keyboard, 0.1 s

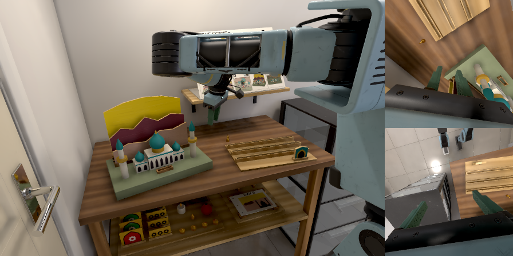R 544 234 865, 0 100 0, -96 0 -28, 110. L 64 355 855, -12 98 18, -56 8 -83, 33. Base. Camera 513, -2 41 91, 100 5 0

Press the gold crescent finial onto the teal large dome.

L> d6 f9 w9 e4 j1
